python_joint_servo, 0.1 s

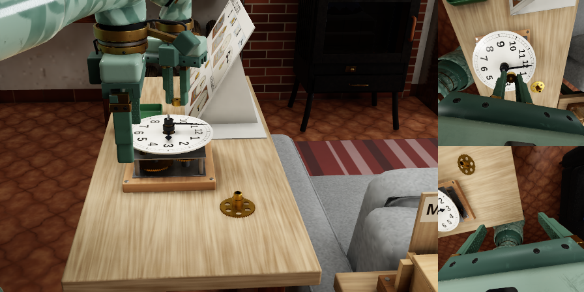R joints 133 36 -101 112 -99 105 -140, 456 -133 1002, 0 0 -100, 0 -100 0, 110. L joints 142 27 -129 102 143 -80 150, 518 151 941, 1 1 -100, 94 -34 0, 19. Torso joints 210. Base. Camera 533 -769 1304, 7 89 -46, 100 -7 1
right.servo_j([2.326, 0.626, -1.771, 1.955, -1.736, 1.841, -2.447])
right.gripper.move(0.110)
left.servo_j([2.475, 0.469, -2.250, 1.780, 2.494, -1.389, 2.617])
left.gripper.move(0.019)
torso.move(0.210)
base.move(0.000, 0.000, 0.000)

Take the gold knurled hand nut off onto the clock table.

right.servo_j([2.324, 0.626, -1.771, 1.954, -1.736, 1.841, -2.447])
left.servo_j([2.382, 0.462, -2.159, 1.656, 2.491, -1.500, 2.376])
left.gripper.move(0.000)
